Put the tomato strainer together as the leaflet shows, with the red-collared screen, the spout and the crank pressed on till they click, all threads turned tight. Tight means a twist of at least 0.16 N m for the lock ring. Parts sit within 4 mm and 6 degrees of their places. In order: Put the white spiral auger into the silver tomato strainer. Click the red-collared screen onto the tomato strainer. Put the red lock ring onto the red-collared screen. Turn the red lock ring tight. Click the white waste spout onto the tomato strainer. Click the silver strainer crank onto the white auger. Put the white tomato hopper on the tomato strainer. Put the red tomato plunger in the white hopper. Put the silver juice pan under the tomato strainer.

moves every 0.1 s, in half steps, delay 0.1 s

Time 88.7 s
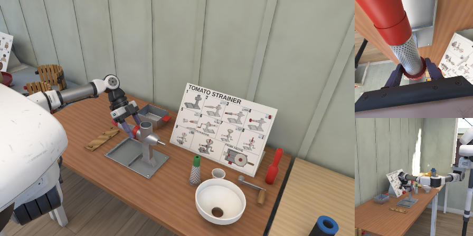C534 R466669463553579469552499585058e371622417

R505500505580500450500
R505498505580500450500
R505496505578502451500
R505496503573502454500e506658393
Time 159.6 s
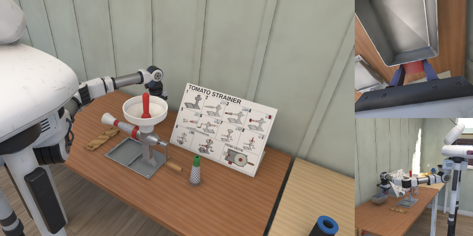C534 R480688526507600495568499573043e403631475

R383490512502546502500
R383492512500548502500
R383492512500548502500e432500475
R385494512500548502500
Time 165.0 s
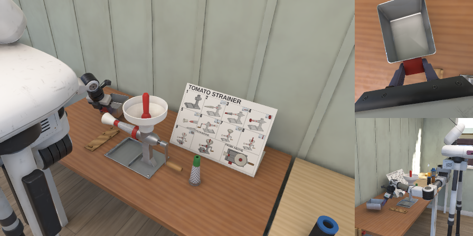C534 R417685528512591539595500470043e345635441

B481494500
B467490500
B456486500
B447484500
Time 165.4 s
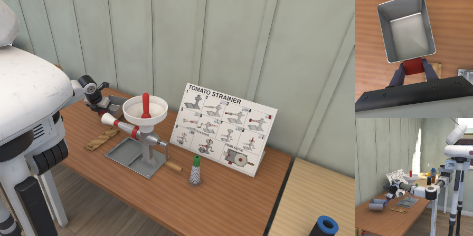C534 R415685520512591539596500470043e343635433

B443483500
B443482500
B446483500
B453485500
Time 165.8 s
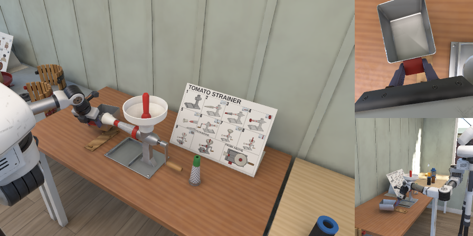C534 R409685495512591539596500470043e337635409

B462488500
B474492500
B488496500
hold
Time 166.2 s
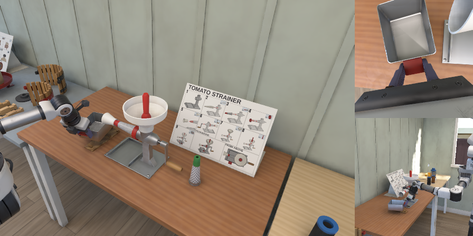C534 R405685477512591540596500470043e333635391

hold
hold
hold
hold
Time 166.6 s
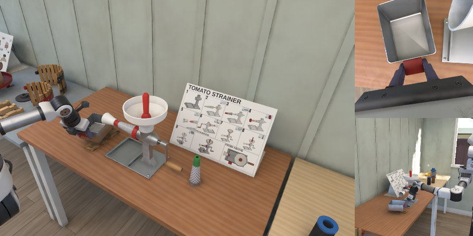C534 R405685478512591539596500470043e333635391

hold
hold
hold
R524496485502506500500
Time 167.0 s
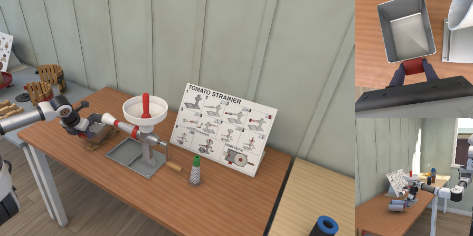C534 R405685477512591539596500470043e333635391

R550492468502514500500
R571492454502520500500
R583492444500520498500
R591496440500518498500
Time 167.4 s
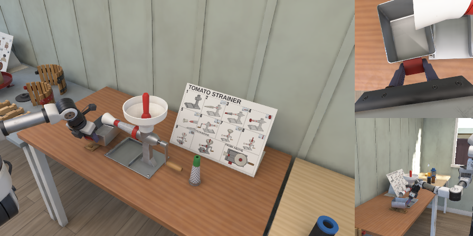C534 R417684469516591538592500460043e334634392

R589498439502518500500
R582500444502514500500
R570500451502510498500
R548502465500506498500
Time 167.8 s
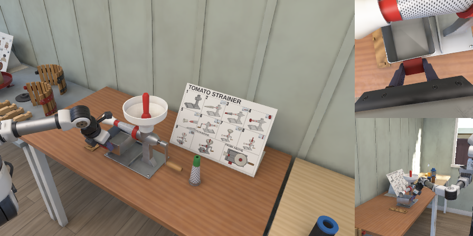C534 R435684457520591537587501450043e339634398

R532500476
R517500489
hold
hold
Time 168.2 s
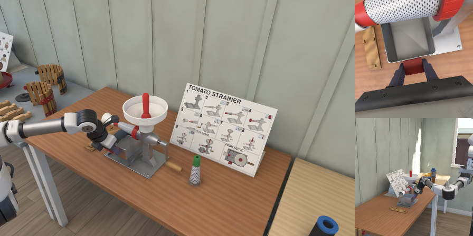C534 R441684452521591536586500448043e343635401

R498498500
hold
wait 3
R500500500500502498500
R500506500499502494500
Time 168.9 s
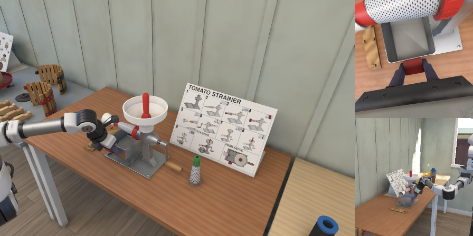C534 R441684452522591536586500448043e343635401

R500508502498500491500
R500510502496502491500
R500510500496502491500
R498510500497500493500
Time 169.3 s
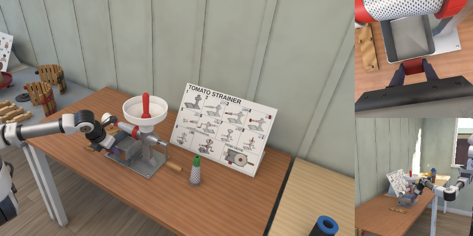C534 R441686452527590533585495447043e341638399

R498508502499500496500
R500508502
R500508500500500498500
R500508500
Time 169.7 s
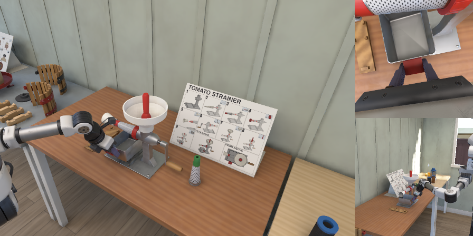C534 R441688453530590531584491447043e340640398

R498504502
R495502503
R495504503502500500500
R498506502502500502500
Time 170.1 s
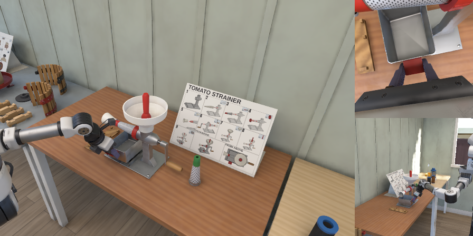C534 R440690453530590531584490447043e340641397

R502506500503500505500
R504506501507500508500
R504506499507500508500
R504506499507500508500
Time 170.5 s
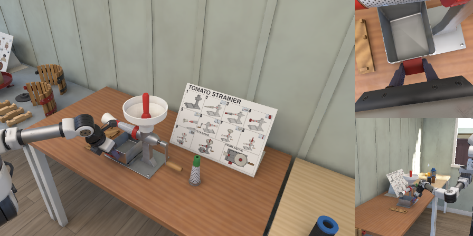C534 R441691453527590533584495446043e341640398

R504506499505500505500
R504508499
R502510500
R500510500
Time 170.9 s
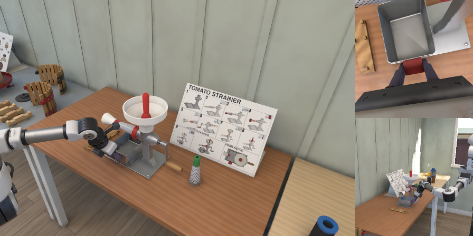C534 R442693453523590536585500447043e343640400

R500512500
R500500500500500500500
hold
hold
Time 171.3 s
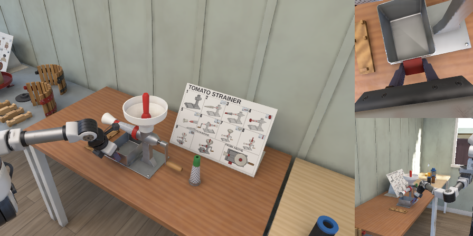C534 R442693453523590537585500447043e343641400

hold
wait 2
R502500502
R503498505
R503498505
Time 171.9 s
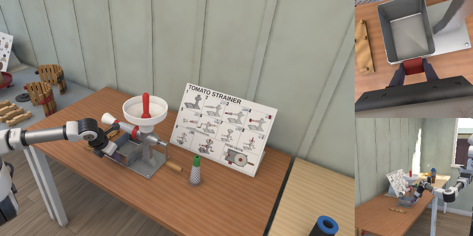C534 R442693453523590536585500447043e343640400

R503498505
R503498507
R505500507
R500500500
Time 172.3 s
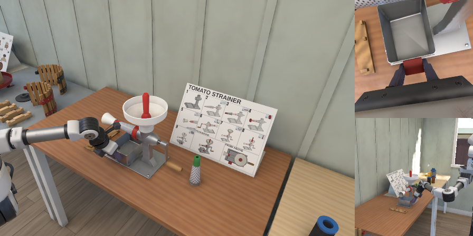C534 R442693454523591536584500446043e344640401

hold
R500500500500500500500
hold
hold
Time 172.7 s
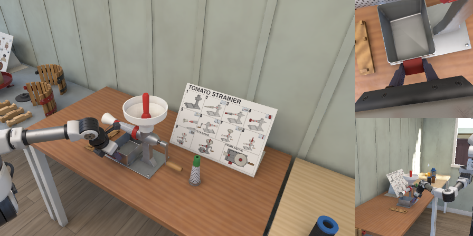C534 R442693454523590536584500447043e343640401

R500500500500500500522
hold
hold
hold
hold
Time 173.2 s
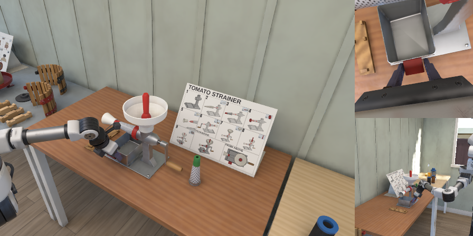C534 R442693454523591536584500446050e343640401

hold
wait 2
R497486495
R492470488
R486454479
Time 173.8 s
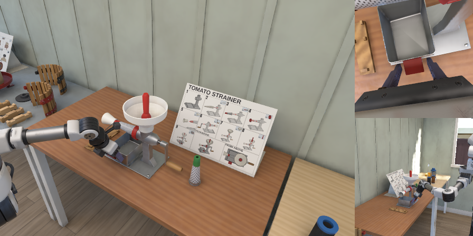C534 R442692453523591536584500446065e343639401

R483444474
R480442467
R477444464
R477450464
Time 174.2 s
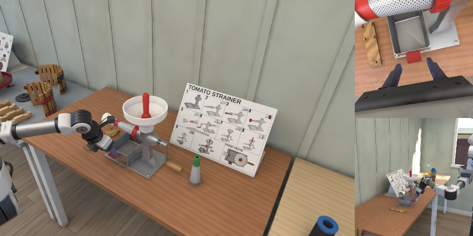C534 R438681448523591536584500446065e339634398

R480458467
R485470476
R491482486
R495490493
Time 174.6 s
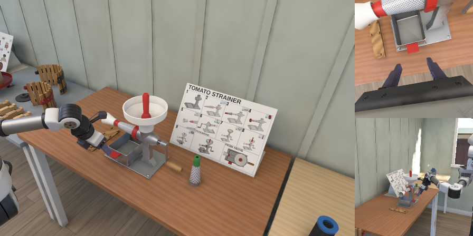C534 R434671441523591536585500447065e334629393

hold
hold
hold
hold
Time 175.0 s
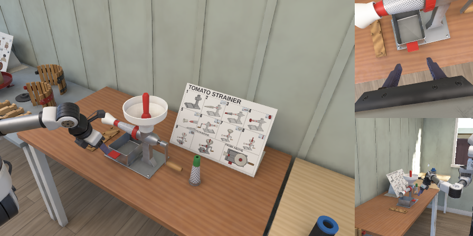C534 R433670440523591536585500447065e333628393

hold
hold
hold
hold
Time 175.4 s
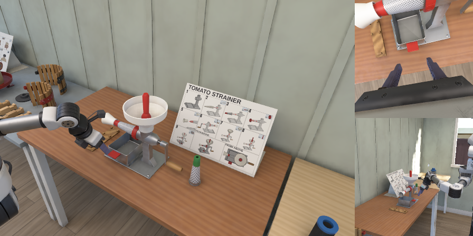C534 R433670440523591536584500447065e333628393

hold
hold
hold
hold
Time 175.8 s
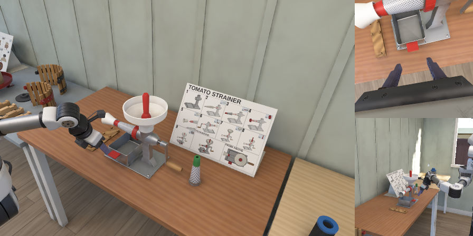C534 R433670440523591536584500447065e333628393

done
